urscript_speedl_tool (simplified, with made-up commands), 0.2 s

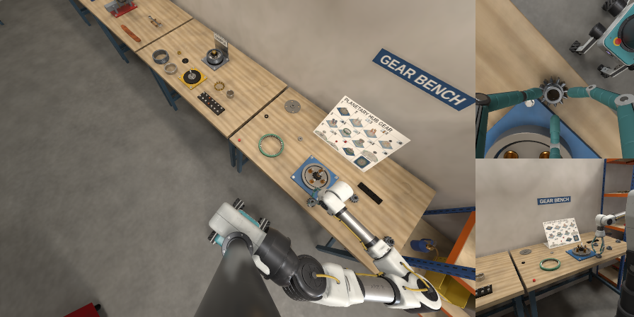R 445 1066 144, 0 100 0, -87 0 49, 44, tips 0 -28 199, 25 14 199, -24 14 199. Base. Camera 1124, 0 93 36, 100 1 0

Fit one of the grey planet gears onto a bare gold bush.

speedl(in_tool([0.004, -0.003, 0.037, 0.00, 0.00, 0.00]), a=5)
rq_move(191)
set_thumb([0.000, 0.000, 0.000])
set_index([0.000, 0.000, 0.000])
set_middle([0.000, 0.000, 0.000])
set_base([0.000, 0.000, 0.00])
